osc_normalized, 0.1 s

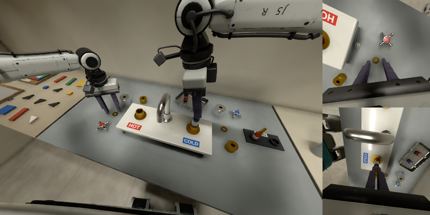R 396 -96 168, -6 -25 -97, 98 -22 -1, 7. L 497 285 32, 0 0 -100, -34 94 0, 45. Base. Camera 150 7 442, 69 6 -73, 9 -100 0

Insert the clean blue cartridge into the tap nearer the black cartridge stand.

[0.001, 0.003, -0.021, 0.000, 0.000, 0.000, 1.00, 0.000, 0.000, 0.000, 0.000, 0.000, 0.000, 0.30, 0.000, 0.000, 0.000]
